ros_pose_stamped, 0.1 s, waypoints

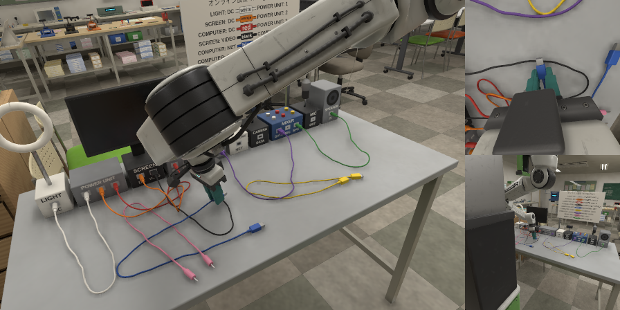R 644 226 834, 5 -21 -98, -97 -25 0, 16. Base. Camera 38 461 1371, 76 -37 -53, -48 -88 -7
pose: {position: {x: 0.6439, y: 0.2264, z: 0.8340}, orientation: {x: 0.784, y: -0.611, z: 0.086, w: 0.067}}
gripper: {position: 0.0159}
base: {forward: 0.0000, left: 0.0000, turn_left: 0.000}

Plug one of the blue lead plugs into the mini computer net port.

pose: {position: {x: 0.6834, y: 0.2187, z: 0.8767}, orientation: {x: 0.891, y: -0.442, z: 0.093, w: 0.047}}
gripper: {position: 0.0000}
base: {forward: 0.0000, left: -0.0006, turn_left: 0.000}
